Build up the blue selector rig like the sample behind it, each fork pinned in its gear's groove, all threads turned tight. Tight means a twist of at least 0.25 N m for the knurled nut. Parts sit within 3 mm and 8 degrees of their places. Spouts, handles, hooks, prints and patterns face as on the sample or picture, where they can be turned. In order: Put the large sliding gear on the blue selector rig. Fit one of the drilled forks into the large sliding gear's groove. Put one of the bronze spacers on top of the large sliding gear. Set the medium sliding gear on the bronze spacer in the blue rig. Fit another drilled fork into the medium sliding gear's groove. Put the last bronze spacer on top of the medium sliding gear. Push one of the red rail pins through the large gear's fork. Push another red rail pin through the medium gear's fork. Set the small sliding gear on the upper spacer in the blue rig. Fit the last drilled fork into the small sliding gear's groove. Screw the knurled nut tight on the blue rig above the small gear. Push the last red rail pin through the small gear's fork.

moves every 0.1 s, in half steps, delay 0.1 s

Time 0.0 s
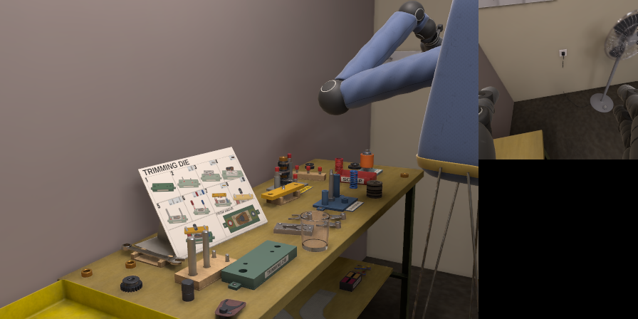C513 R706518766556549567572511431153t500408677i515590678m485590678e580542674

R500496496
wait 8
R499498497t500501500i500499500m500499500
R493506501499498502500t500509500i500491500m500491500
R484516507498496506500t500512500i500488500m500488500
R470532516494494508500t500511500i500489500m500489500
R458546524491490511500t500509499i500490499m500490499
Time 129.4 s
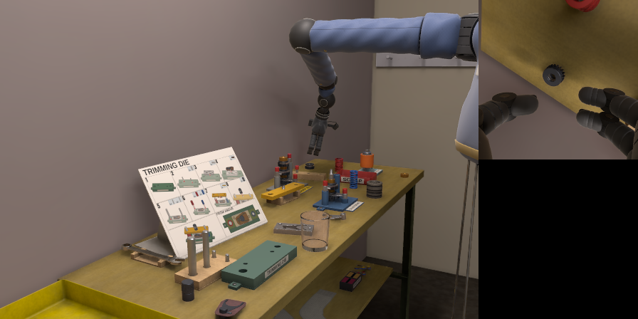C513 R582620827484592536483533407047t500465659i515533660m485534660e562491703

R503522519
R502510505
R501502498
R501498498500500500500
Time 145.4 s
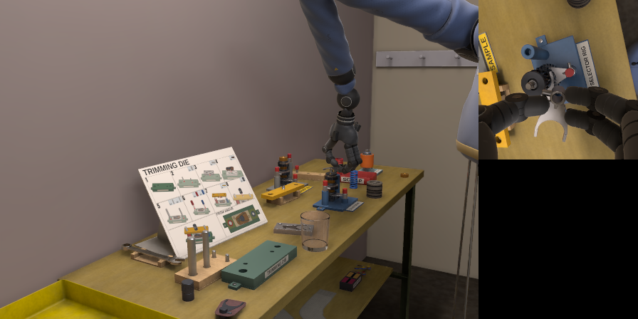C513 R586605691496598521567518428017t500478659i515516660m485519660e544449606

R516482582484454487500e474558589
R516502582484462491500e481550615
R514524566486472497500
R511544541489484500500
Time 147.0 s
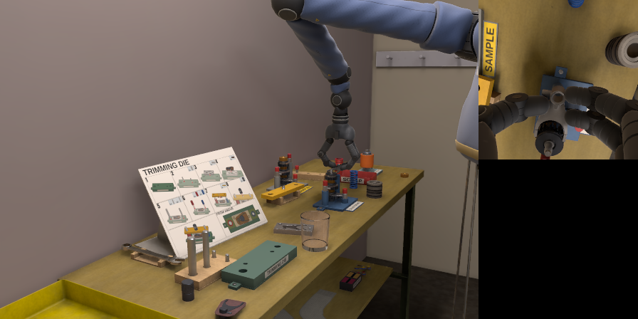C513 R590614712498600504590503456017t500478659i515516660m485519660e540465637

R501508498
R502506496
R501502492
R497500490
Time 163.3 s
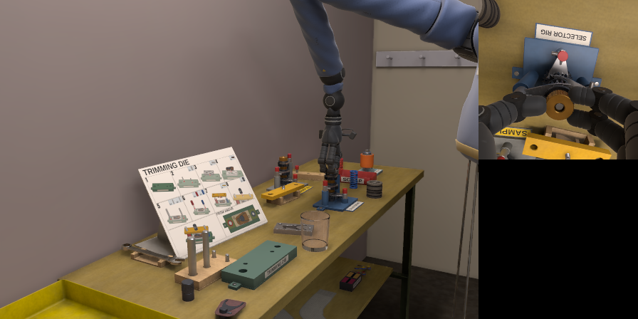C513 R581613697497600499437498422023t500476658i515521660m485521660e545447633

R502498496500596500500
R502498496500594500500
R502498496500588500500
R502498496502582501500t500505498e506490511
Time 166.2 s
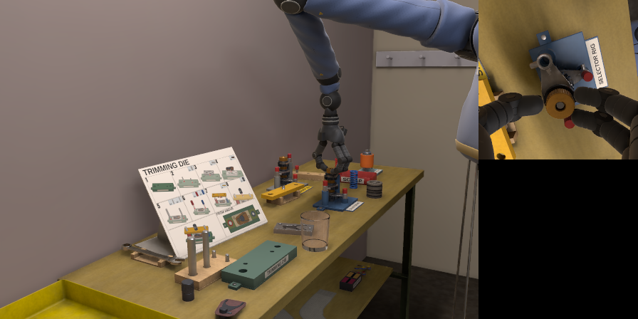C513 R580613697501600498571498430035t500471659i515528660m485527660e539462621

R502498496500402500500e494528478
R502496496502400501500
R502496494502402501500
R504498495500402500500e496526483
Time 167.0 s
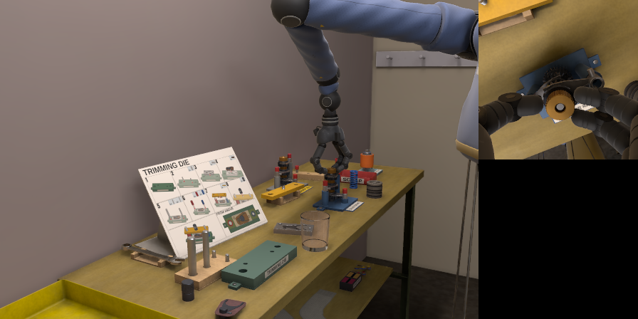C513 R580613697502600501577497563035t500471659i515528660m485527660e538472610

R503496497500402500500
R503496497500404500500e497522490
R503498497500406500500
R504498500499406502500
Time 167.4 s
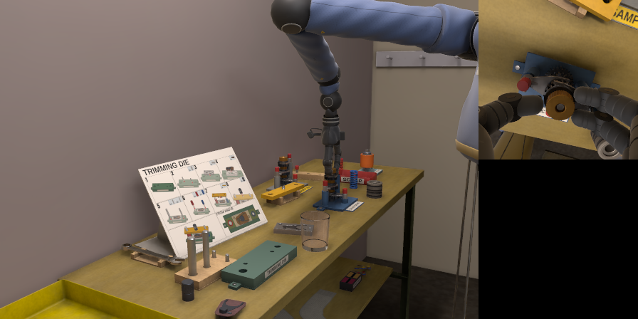C513 R580613696501600503517497599035t500471659i515528660m485527660e537476607

R504498500499408502500t500504500i500498500m500498500e496516505
R505498498500410500500t500507500i500490500m500490500
R503496497500418500500i500489500m500489500
R503496497500446500500t500501500i500495500m500495500
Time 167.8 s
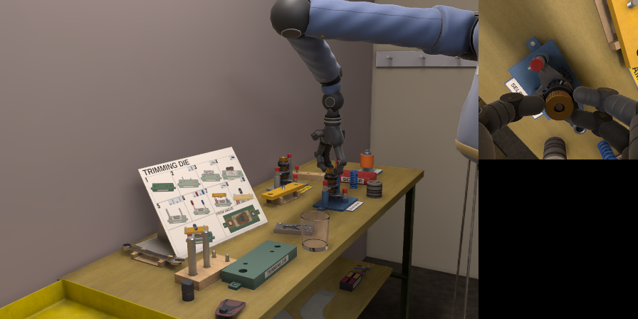C513 R580613697499600503451497587026t500475659i515523660m485523660e537479607

R503496499500478500500t500500499i500500499m500500499
Rt500503497i500499497m500498497
Rt500506496i500496497m500496497
hold
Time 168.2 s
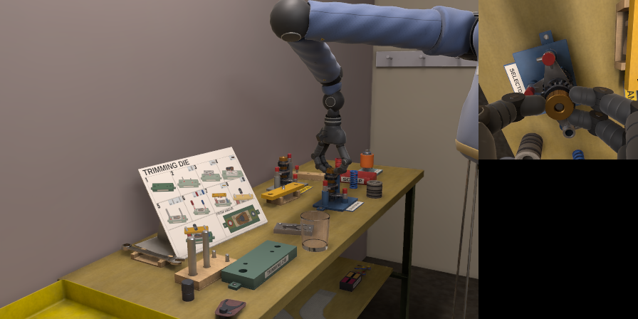C513 R580613697499600503437497578025t500475658i515522660m485522660e537480607

R501496498502518501500t500506498i500494498m500494498e501492503
R501496498502544501500t500506498
R501496498500568500500
R502496496500584500500m500494498
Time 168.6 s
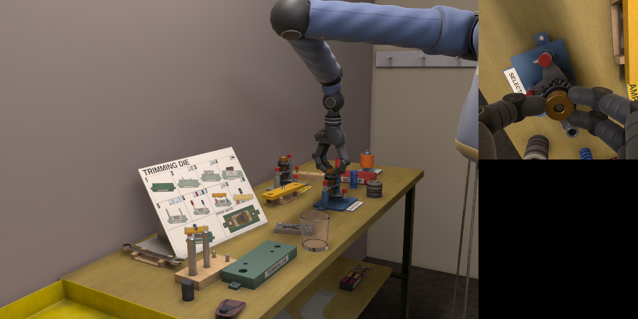C513 R580613697499600503455497589023t500476658i515521660m485521660e537478607

R502496496500592500500e501486507
R501496498499594502500
R501496498499596502500
R501496498500594500500e501484509
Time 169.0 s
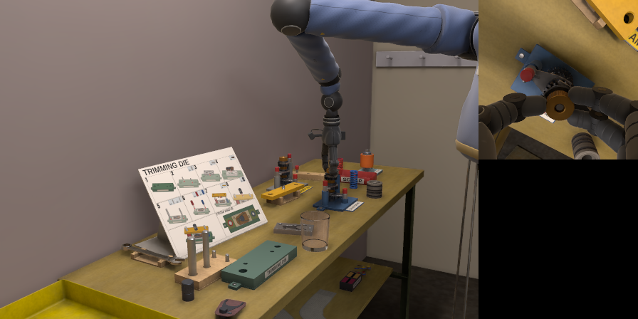C513 R580613697501600502521497598023t500476658i515521660m485521660e537475609

R501496498500596500500
R501496498500600500500e501480518
R501496498500600500500
R501496498500598500500
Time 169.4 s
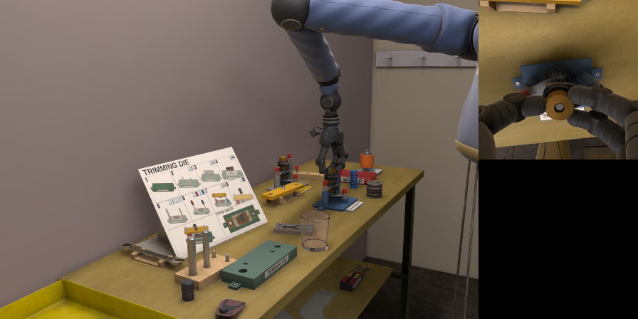C513 R580613697502600501580498559023t500476658i515521660m485521660e538470612

R501496498500598500500e502480522
R501496498500598500500
R501496498500596500500e503478525
R501496498500600500500
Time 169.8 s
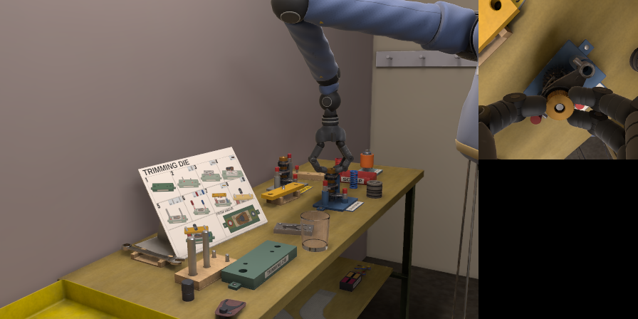C513 R580613697502600499600498491023t500476658i515521660m485521660e539466617

R501496498500600500500
R501496498500598500500e503480523
R501496498500596500500
R501496498500598500500e505478526
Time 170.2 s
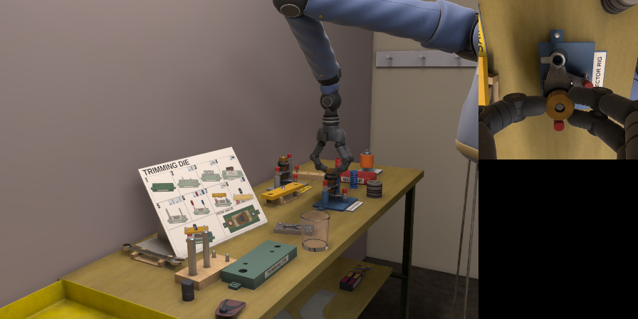C513 R580613697501600498568498427023t500476658i515521660m485521660e540461623

R501496498500598500500
R501496498500598500500
R501496498500598500500e505480519
R502496496500596500500
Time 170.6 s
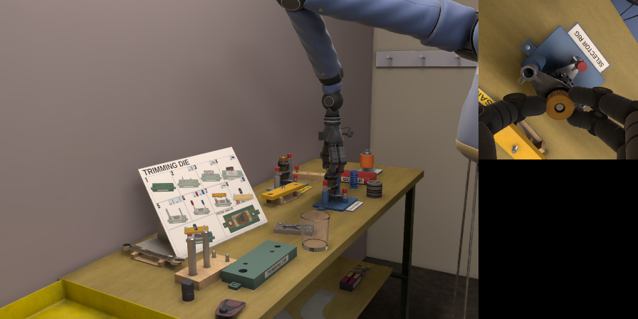C513 R581613698498600497501498400023t500476658i515521660m485521660e541456627

R501496498500596500500
R501496498501598498500e507482514
R501496498500600500500
R502496496500598500500
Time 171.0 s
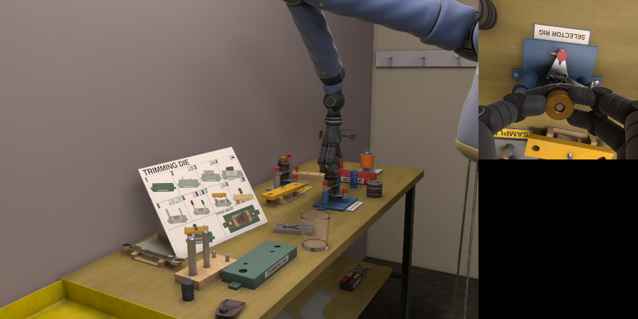C513 R581613697497600499435497424023t500476658i515521660m485521660e543452630

R501496498500596500500
R501496498500592500500e505486509
R501496498500588500500
R501496498500580500500i500496498
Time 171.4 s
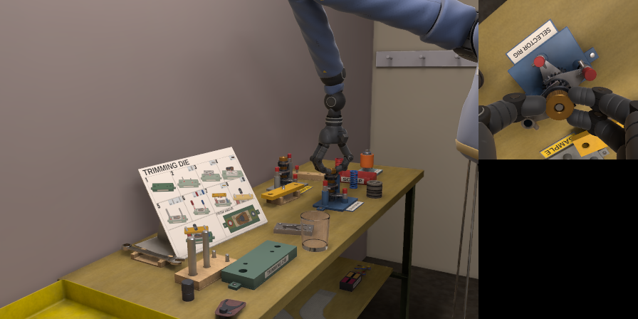C513 R581613697497600501401497485023t500476658i515521660m485521660e544448631

R501496498500552500500t500502499i500498499m500498499
Rt500499500i500501500m500501500
R501496498500504500500t500498500i500502500m500502500
Rt500497500i500503500m500503500
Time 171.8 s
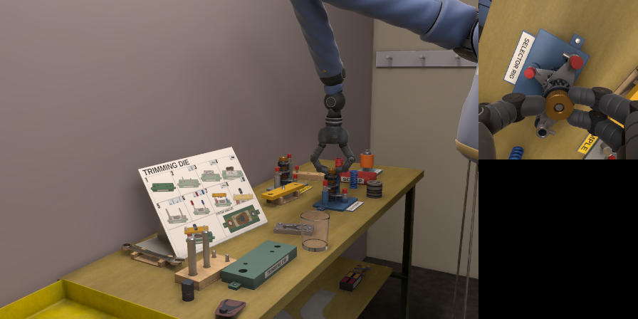C513 R581613697497600502401497516025t500474659i515521660m485522660e544448631

hold
Ri500502500
hold
R503496497500498500500i500503500m500503500
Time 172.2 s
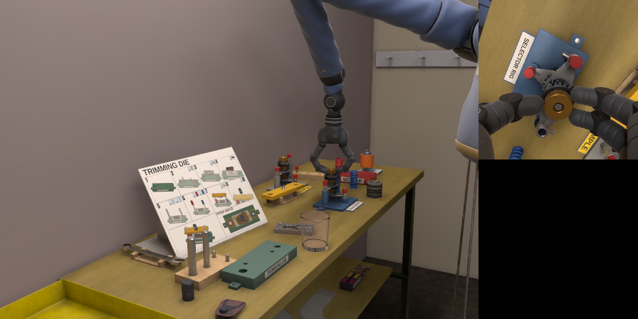C513 R580613697497600502401497516030t500472658i515524660m485524660e544448631

R503496497500480500500t500499500i500504500m500504500e499504508
R503496499500454500500
R502496501502430501500e483548473
R502496501502416501500e480560466
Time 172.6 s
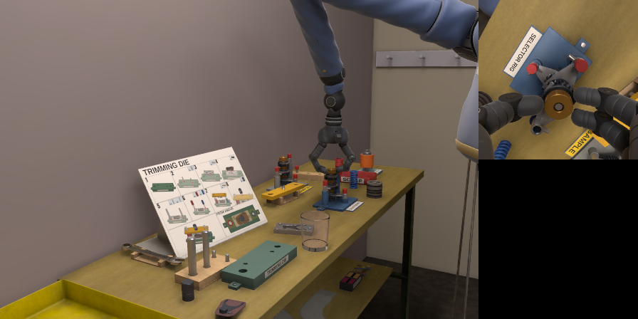C513 R581613697497600501401497486034t500471658i515528660m485528660e543451629

R502498496500406500500
R501498498500404500500
R504498502500402500500
R504496502500402500500
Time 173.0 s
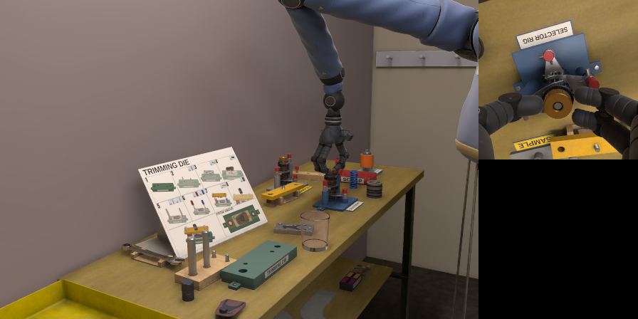C513 R580613697497600499434498425035t500471658i515528660m485528661e541458625

R503498499500402500500e495522496
R501498498500404500500
R500496496500402500500
R500496496500402500500
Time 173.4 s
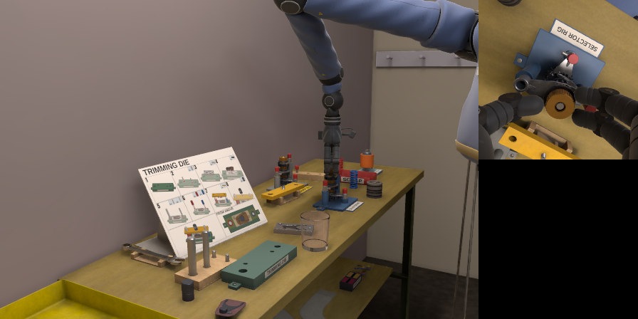C513 R580613697499600498501498400035t500471658i515528660m485528661e540462622

R501498498500402500500e494524489
R501498498500400500500
R501498498500402500500
R502498496500402500500e496526483
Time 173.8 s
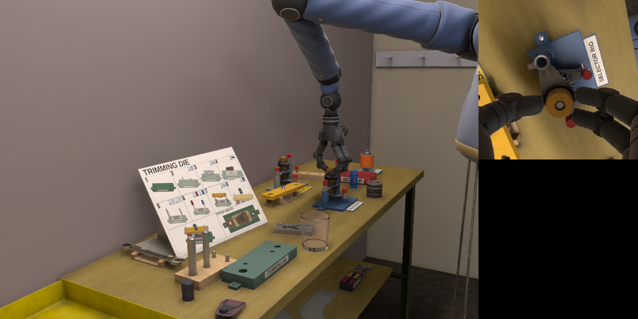C513 R580613697501600498568498427035t500471658i515528660m485528661e538467617

R502496496499404502500
R502496496499402502500
R502496496500402500500e496526479
R502498496502404501500
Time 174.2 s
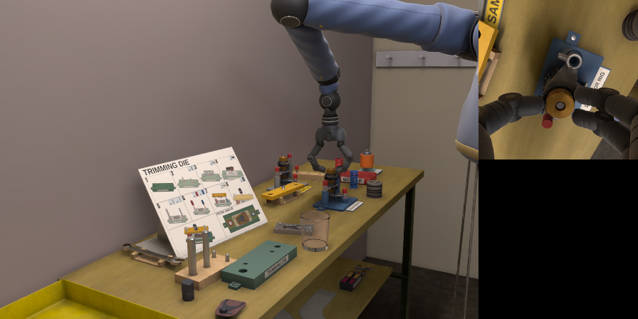C513 R580613697503600499599497490035t500471658i515528660m485528661e538471613

R503498497502402501500
R503498497500406500500e498524488
R503496497500410500500e500502496
R503496499500410500500e501496503
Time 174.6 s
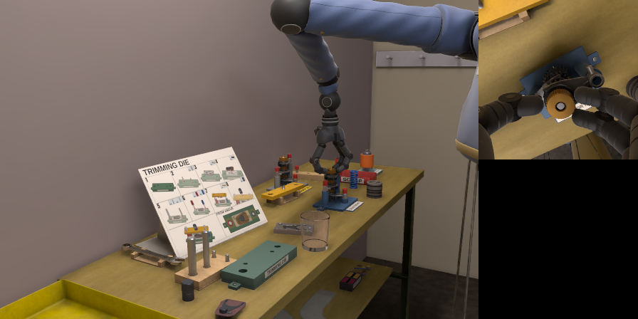C513 R580613697502600501582497557035t500471658i515528660m485528661e537475609

R503496497500404500500
R503498497500404500500
R503498497500404500500e498520495
R503496497500406500500
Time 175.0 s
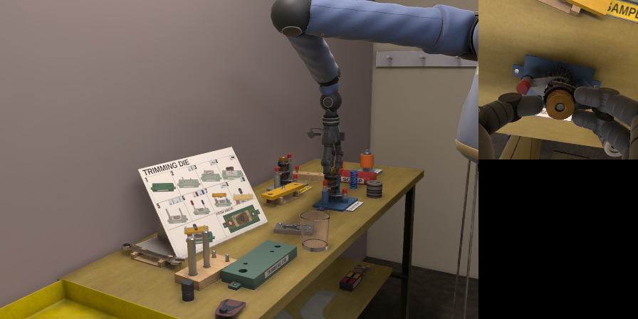C513 R580613697501600503525497597035t500471658i515528660m485528661e537477607

R505496498500406500500
R505498498500408500500t500503500i500498500m500498500e498520504
R503498497500412500500t500506500i500490500m500489500
R503496499500418500500i500489500m500488500
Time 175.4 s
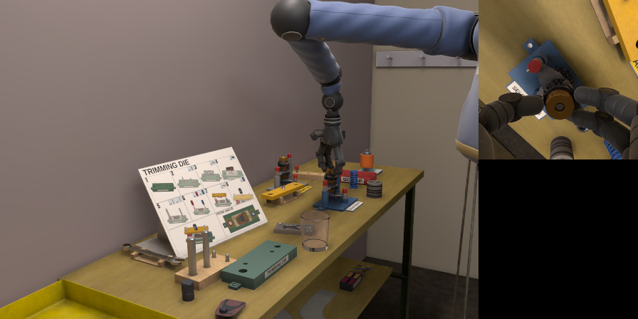C513 R580613696500600503459497591030t500473658i515526660m485526661e537480606

R503498499500444500500t500502500i500500499m500499499
R503498499499476502500t500501499i500502499m500501498
Rt500504497i500501498m500499497
R503498499500500500500i500498499
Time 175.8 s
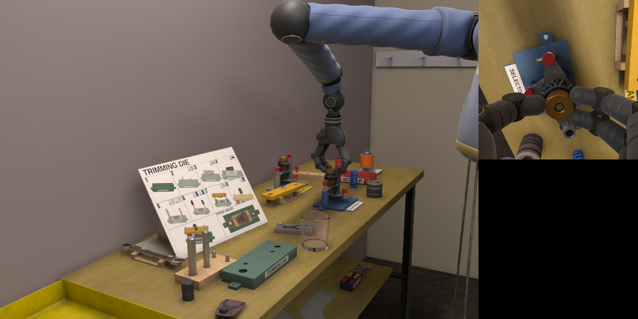C513 R580613697498600503437497578026t500475658i515523660m485524660e537482607

Ri500498499
R501496498500518500500t500504498i500498499m500497498e500496504
R501496498500544500500i500498499m500496498
R501496498500568500500
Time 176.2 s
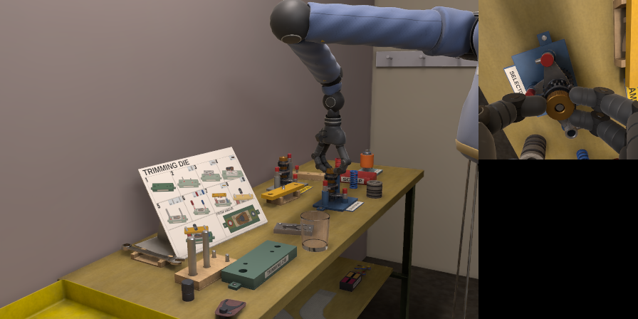C513 R580613696499600503450497586025t500476657i515522659m485523659e537481607

R501496498500584500500t500506498i500497499m500495499e500486500
R501496498500590500500
R501496498500594500500i500496499
R501496498500594500500t500506498m500494498e501484509
